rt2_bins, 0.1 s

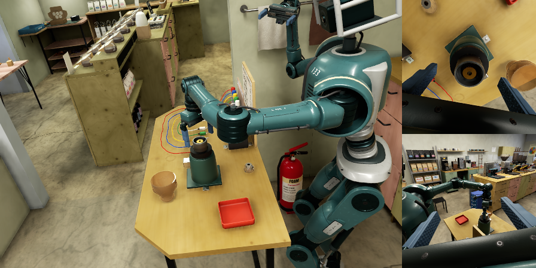R 306 -244 521, 19 98 -7, 96 -18 21, 110. L 516 181 195, 0 0 -100, 45 89 0, 110. Base. Camera 87 1086 798, 36 -78 -51, -93 -35 -12

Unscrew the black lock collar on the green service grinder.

0 128 128 128 128 128 128 0 128 128 117 128 128 126 0 128 128 128
